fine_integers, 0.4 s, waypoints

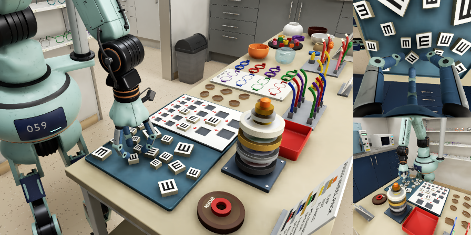R 372 165 45, -1 0 -100, 99 -11 -1, 37, tips 0 -27 147, 23 13 147, -23 13 147. Base. Camera 905 -59 485, -70 48 -52, 57 82 -2
37238,16489,4512,-23372,-20922,85,3725,0,-2655,14705,2318,1342,14658,-2296,1329,14677,0,0,0

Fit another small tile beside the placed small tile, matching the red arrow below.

37352,15774,3523,-23723,-20668,60,3770,0,-2580,14647,2355,1356,14669,-2332,1338,14687,-7,-22,0
